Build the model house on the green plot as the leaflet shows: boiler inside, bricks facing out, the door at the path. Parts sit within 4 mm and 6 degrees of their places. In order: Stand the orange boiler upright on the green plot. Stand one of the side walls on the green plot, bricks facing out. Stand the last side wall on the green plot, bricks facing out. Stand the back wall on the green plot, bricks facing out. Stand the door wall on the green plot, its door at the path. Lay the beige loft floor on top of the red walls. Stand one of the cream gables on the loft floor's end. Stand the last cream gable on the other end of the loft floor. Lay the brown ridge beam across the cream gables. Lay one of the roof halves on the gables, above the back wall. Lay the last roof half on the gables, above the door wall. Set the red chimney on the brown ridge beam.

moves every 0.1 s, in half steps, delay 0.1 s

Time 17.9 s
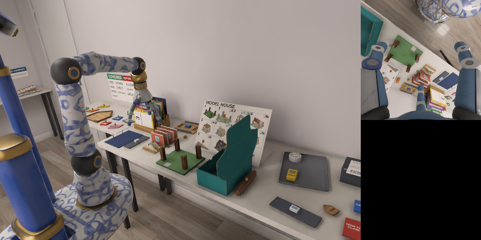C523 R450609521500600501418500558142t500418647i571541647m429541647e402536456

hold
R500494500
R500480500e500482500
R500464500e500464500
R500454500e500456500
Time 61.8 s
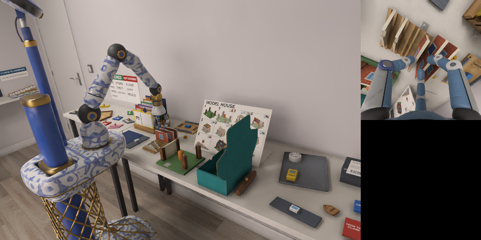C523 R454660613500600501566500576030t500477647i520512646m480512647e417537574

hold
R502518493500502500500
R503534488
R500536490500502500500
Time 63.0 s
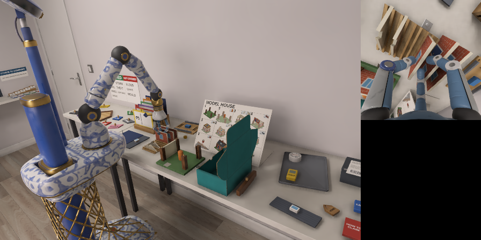C523 R454668612500600500567500575023t500481647i517510647m483510647e420541577

Rt500505500i496497500m505498500
Rt500505500i496497500m505498500
Rt500505500i496498500m505497500
Rt500501500i495498500m504497500
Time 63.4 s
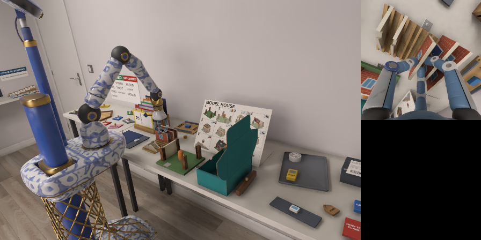C523 R454668612500600500567500575013t500486647i513508647m488508647e420541577

Rt500503498i496498498m503497498
Rt500508496i492494495m509494494
Rt500513493i488491491m513491490
Rt500514493i488491492m513491491
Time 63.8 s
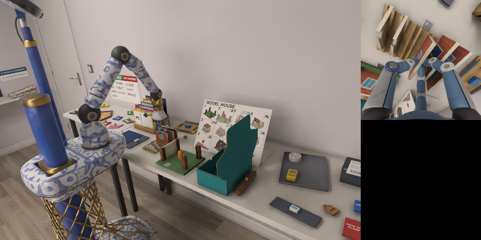C523 R454668612500600500567500575005t500487646i508506645m493506644e420541577

R500496500t500514493i491491494m509491494
R500482500t500514493m507491495
R500462500i493491494
R501440502m507490494
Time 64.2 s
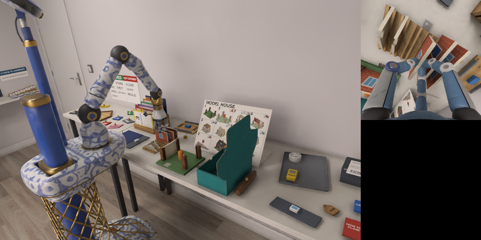C523 R454662611500600500567500575004t500487646i507506644m494506644e418538575

R500426500
R500426500i494490495m506490495
R500432500
R501450502
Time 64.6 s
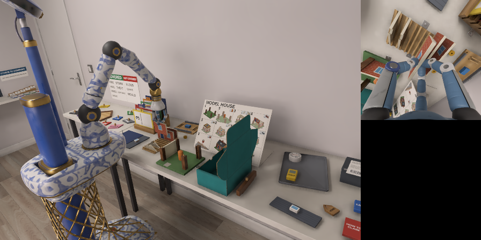C523 R454648611500600500567499575004t500487646i507505644m494506644e411532569

R501470502498500501500
R500486500i494490495m505489495
hold
hold
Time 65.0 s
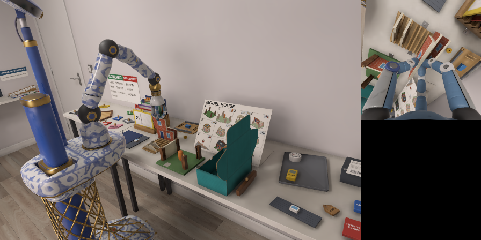C523 R454644612500600500567500575004t500486647i507505644m494505644e409531568

Rt500515492i495489495m504489495
R503496498500498500500
R511480484500490500500
R522464469498480501500
R538464444497464502500i496489495m503489496
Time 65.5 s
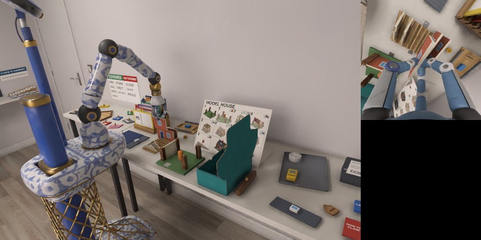C523 R456640608500600499561501580004t500486647i507505645m494505644e408529566

R553472423495448504500
R560482413495442504500
R559488411495442504500
R559492411496442505500t500516491i497489495m502489496
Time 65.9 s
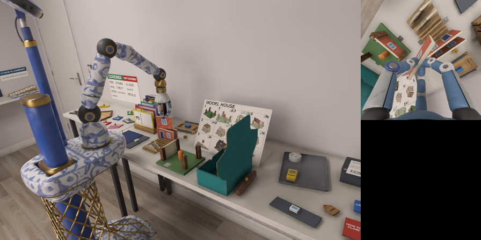C523 R467636592499600496530504595004t500486647i508505645m494505644e411529558

R559492411496442505500
R559494411495442506500
R559496411495442506500
R561498412496442505500
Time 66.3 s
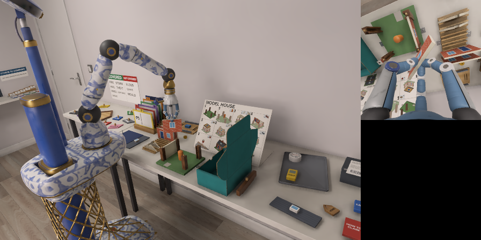C523 R481634570496600492481507598004t500486647i508505644m494505644e417532551

R560500410498442507500
R559502411496442508500
R558506414496444508500e541530457
R553512423498448507500
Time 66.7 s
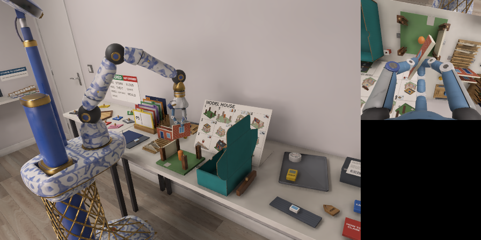C523 R493635551494599487442507581004t500486647i508505644m494505644e426538543

R545516434498456507500
R529518458498472504500
R513518480
R502512493
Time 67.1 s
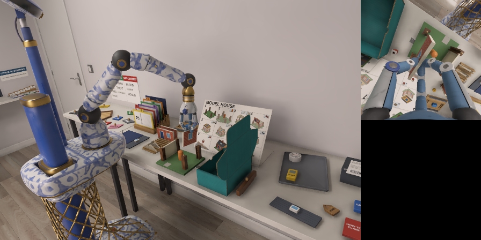C523 R500639540494599485425505566004t500486647i508505644m494505644e432543538

Rt500517490i497490496
hold
hold
hold
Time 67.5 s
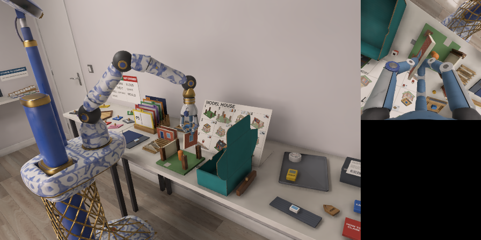C523 R500639540494599485425505566004t500486646i508505644m494505644e432543538

R499508498503500498500
R499516498506502498500
R499514498
R499508498
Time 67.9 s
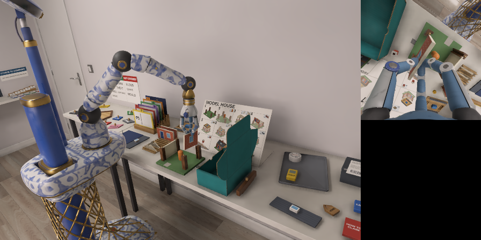C523 R500641540495599488426504567004t500486646i508505644m494505644e432543537

R499506498
R499508498
R500512500
R501514502
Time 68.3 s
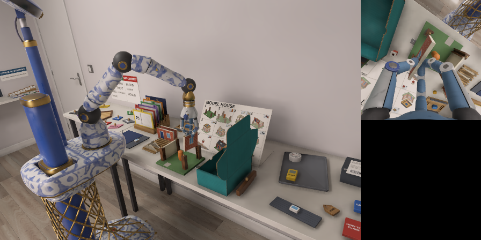C523 R500643540495599488426504567004t500486646i508505644m494505644e433544536

R504510505
R504504505502500499500
R499506498507500492500
R491512492513500488500
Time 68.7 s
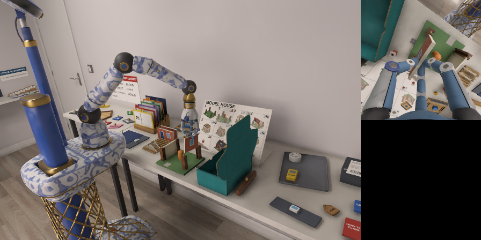C523 R500645541496599489426504567004t500486646i508505644m494505645e433544536

R488516487516500488500
R490514487513500490500
R494508492508500494500
hold
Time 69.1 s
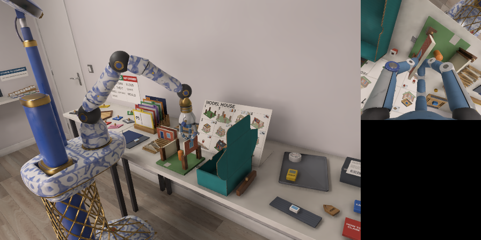C523 R498649538504600498426504568004t500486646i508505644m494505645e429542531

R500500500
hold
R500504500
R497524500
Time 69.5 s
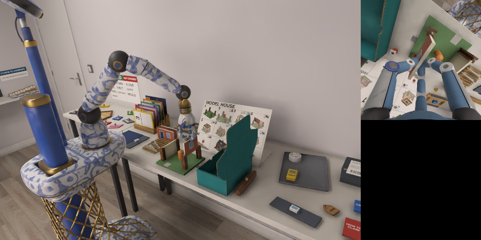C523 R498649538504600499426504568004t500486646i508505644m494505645e429542531

R497550500500500497500
R499566498
R500566500
R498552501
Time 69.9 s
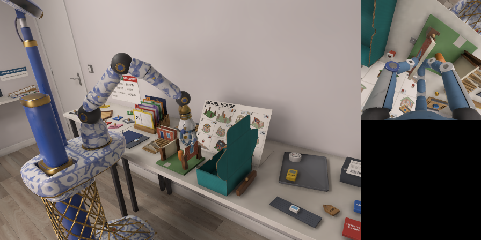C523 R498660538505600499426505568004t500486646i508505644m494505644e434547530

R498534501
hold
R500504500
hold
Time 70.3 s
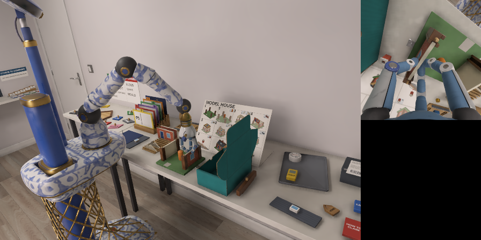C523 R498666538506600499427505568005t500486647i507505644m494505644e436549530

hold
Rt500509496i498495498m501496498
Rt500500501i499500500m501500500
R500502500t500499500i501500500m499500500
Rt500498499i502501500m498500500
Rt500498499i503501500m498501500
Rt500498499i503501500m497501500
Rt500495500i507503501m491504501
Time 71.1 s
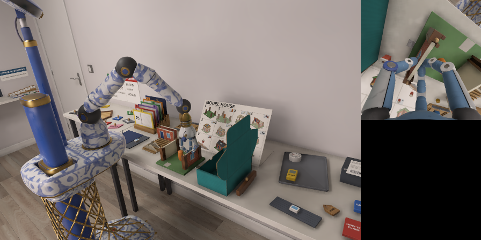C523 R498666538506600499427505568010t500483646i510506645m492506644e436549530

Ri507504501m491504501
Rt500498501i506503502m492503502
Ri504502501
R500486500m498501501
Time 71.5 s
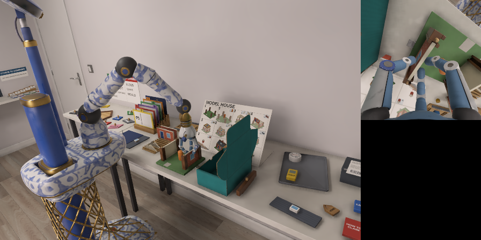C523 R498666538506600499427505568023t500479647i516510646m484510646e436549530

R498460501
R492446519501508502500t500498499i503502500m497502500
R478450551501524502500
R470466580501538502500m498501500
